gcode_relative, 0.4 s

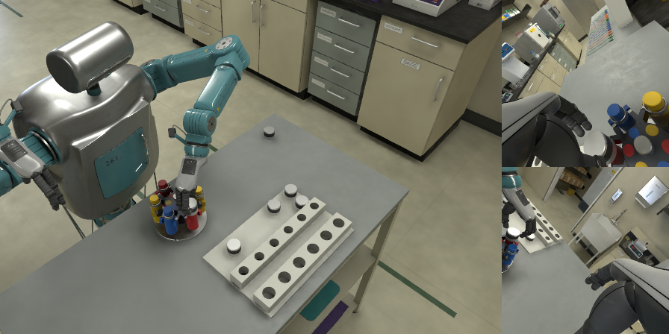R 299 -314 322, 0 0 -100, 100 -1 0, 96, tips 15 -12 123, 21 106 124, 4 106 125. L 478 -45 149, 1 0 -100, -36 93 0, 41, tips 15 -19 124, 21 -75 126, 4 -75 125. Base. Camera 1035 -568 1016, -40 59 -70, 83 56 1

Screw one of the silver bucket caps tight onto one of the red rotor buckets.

T2 G91 G1 X-0.7 Y0.5 Z-0.6 A-0.1 B0.2 C36.4 S41.0
